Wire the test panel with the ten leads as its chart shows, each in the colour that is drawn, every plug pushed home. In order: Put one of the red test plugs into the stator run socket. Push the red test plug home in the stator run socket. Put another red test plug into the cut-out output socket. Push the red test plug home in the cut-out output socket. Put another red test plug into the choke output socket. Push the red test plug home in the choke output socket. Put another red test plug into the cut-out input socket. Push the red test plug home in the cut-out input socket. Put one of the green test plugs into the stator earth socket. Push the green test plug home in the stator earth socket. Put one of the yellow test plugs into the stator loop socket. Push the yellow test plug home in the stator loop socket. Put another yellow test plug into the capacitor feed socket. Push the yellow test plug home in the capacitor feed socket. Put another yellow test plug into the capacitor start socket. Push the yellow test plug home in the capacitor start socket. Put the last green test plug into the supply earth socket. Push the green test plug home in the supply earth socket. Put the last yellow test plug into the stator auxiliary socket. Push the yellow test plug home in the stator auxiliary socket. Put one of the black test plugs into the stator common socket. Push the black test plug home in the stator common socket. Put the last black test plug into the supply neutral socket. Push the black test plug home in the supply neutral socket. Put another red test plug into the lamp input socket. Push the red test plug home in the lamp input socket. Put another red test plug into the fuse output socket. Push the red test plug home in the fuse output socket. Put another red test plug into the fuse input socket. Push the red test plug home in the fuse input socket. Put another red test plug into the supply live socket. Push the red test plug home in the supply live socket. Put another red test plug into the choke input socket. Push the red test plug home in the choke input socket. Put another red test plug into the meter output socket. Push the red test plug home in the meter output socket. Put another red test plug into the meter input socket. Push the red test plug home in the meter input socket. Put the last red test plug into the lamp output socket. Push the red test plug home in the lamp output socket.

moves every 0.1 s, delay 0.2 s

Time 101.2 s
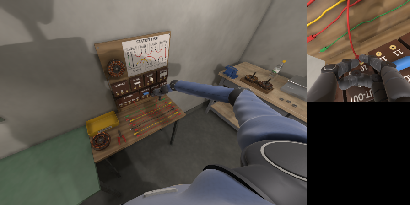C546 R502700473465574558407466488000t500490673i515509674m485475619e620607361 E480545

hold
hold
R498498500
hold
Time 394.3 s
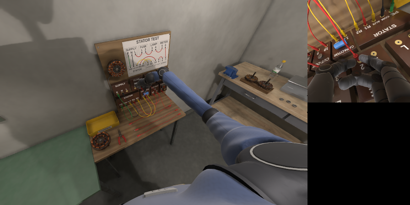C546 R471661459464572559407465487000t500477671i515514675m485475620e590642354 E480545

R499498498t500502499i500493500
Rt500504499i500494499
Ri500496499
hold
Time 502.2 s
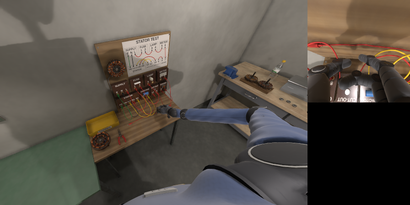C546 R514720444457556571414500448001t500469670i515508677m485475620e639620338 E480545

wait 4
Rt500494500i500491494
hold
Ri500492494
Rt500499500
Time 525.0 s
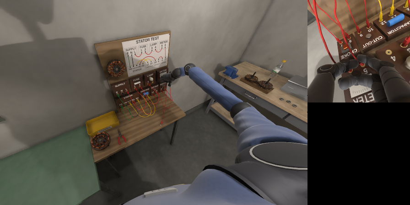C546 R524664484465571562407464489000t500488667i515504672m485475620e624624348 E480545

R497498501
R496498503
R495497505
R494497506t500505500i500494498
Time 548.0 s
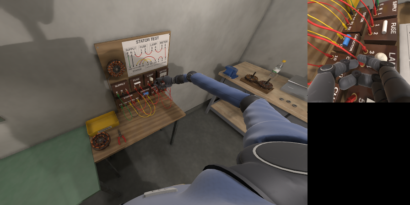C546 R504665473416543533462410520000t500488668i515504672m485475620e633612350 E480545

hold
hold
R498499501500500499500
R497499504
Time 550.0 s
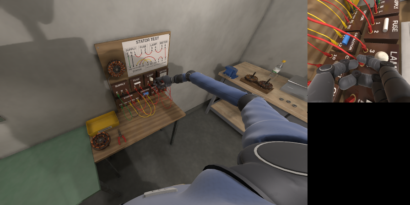C546 R503666475417544534461410520000t500487666i515503671m485475620e630611352 E480545

hold
Rt500483503i500507505
Rt500484503
R499498500t500486501i500508505
Rt500485501i500509506
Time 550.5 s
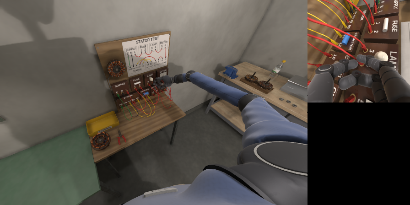C546 R503665475417544534461410520000t500482667i515503672m485475620e631611352 E480545

Rt500493501i500509505
Rt500497501i500507504
Rt500502501i500502502
Ri500496499
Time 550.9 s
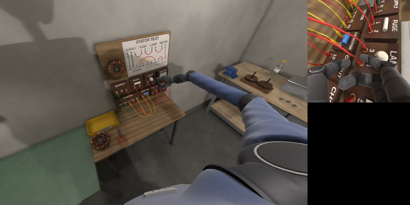C546 R503666475417544534461410520006t500466669i515514678m485475620e631611351 E480545

Ri500494497
hold
Ri500495498
Ri500494498
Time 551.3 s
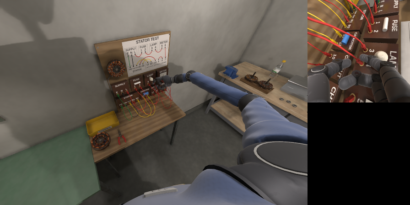C546 R503665475417544534461410520003t500468670i515511678m485475620e631611351 E480545

R501498498i500492497
R508494496i500492496
R518490491500500499500i500492496
R525489480501500497500
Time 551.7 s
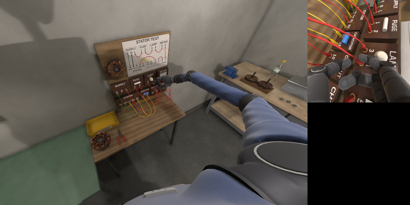C546 R504665475417544534461410520000t500468670i515506676m485475620e632610351 E480545

R528490468503500495500i500501501
R529493458504499494500i500505503
R529494454504499493500i500506503
R530495454505500492500
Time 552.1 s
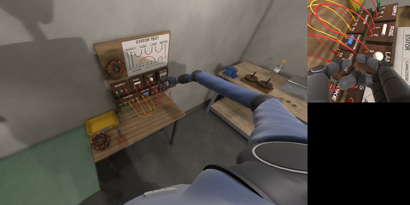C546 R514662465419547536456412518000t500468670i515503674m485475620e642606345 E480545

R530495455506500491500e538468470
R532495456507499488500
R534494459508499486500
R534494463508499484500
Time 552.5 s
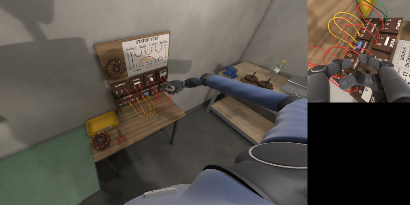C546 R529660445427555541443418510001t500468670i515507676m485475620e662591329 E480545

R532495468509499483500
R530495472509499483500
R529495475509500483500
R528494476509500484500
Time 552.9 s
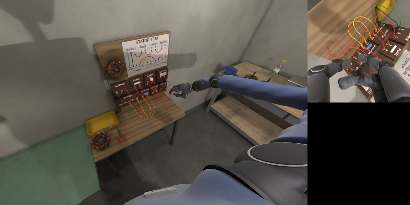C546 R543658432442565548425434499001t500468670i515507676m485475620e672576319 E480545

R526495477509500484500
R524495479508500486500
R520496482506500488500
R515497486505500491500
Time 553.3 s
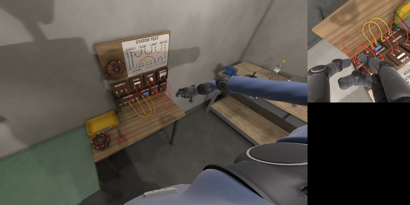C546 R555657423457570557412452492001t500468670i515508676m485475620e677565312 E480545

R510498489504500493500
R507498492503500495500
R504498495
R502498497501500499500
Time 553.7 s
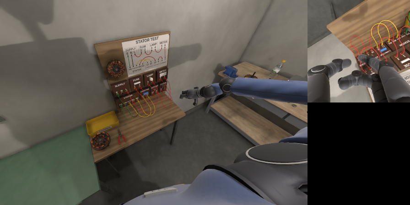C546 R561656419464571561408463489001t500468670i515508676m485475620e679560309 E480545

hold
hold
hold
R502495493t500478507i500547502m500545551
R506492486t500468507i500549503m500579560
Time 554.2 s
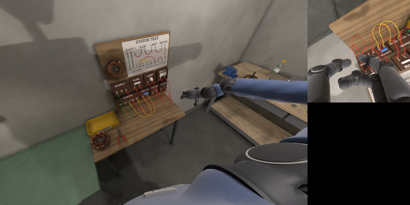C546 R562656418465570562407464489001t500468670i515508676m485475620e679559308 E480545

R509491482t500464505i500554500m500581546
R508491481t500469501i500539498m500562514
R509491482t500472499i500534498m500544500
R508491482t500480499i500518500m500531499
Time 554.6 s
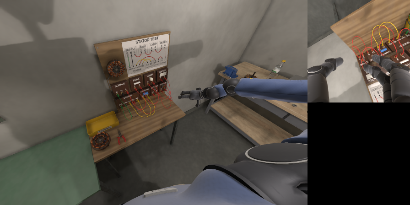C546 R564654414465570562407464489086t500439677i515554680m485539678e681554305 E480545

R509492483t500489499i500512499
R508491482t500495500i500506500m500511499
R509491482t500497499
R508491482t500500499i500501500
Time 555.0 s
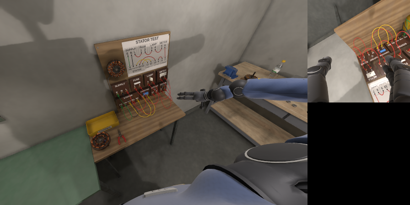C546 R569651406465570562407464489153t500409677i515588678m485586679e683542298 E480545

R508491483t500501500
R507492484e502483485
R505494487e501487489
R504495492
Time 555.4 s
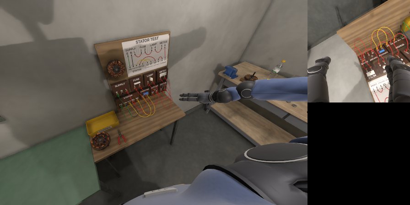C546 R572648400465570562407464489153t500408676i515590678m485591678e683534294 E480545

R502497496
hold
hold
R499498498
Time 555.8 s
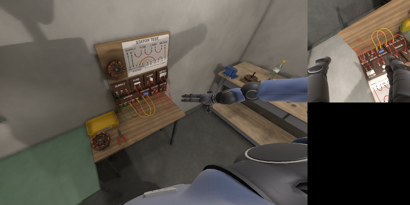C546 R574647397465570562407464489153t500408677i515590678m485591678e684531291 E480545

hold
hold
hold
hold
hold
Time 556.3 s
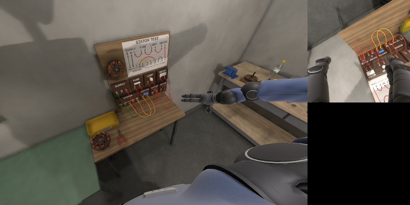C546 R574647397465570562407464489153t500408677i515590678m485591678e684530291 E480545

hold
hold
hold
hold
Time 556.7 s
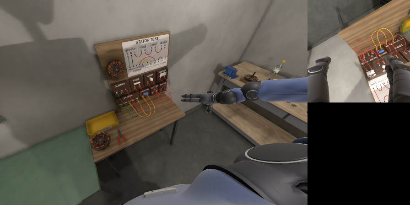C546 R574647397465570562407464489153t500408677i515590678m485591678e684530291 E480545

hold
hold
hold
hold
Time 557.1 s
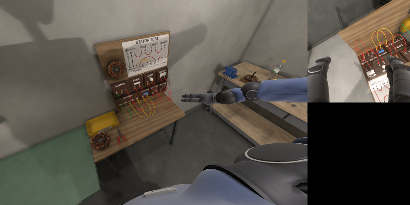C546 R574647397465570562407464489153t500408677i515590678m485591678e684530291 E480545

done
